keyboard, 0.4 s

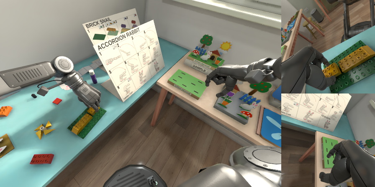R 315 335 302, 0 100 -1, -39 0 92, 28, tips 15 17 124, 15 76 125, 6 44 74, -10 40 66, -21 39 60. L -201 489 284, 0 100 0, -88 0 48, 16, tips 15 -24 124, 15 -65 125, 7 -45 63, -10 -43 56, -22 -42 51. Base. Camera 1268, 4 78 62, 100 -6 0

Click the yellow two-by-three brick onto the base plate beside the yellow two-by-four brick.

L> a3 f4 s5 k1 j1 x15
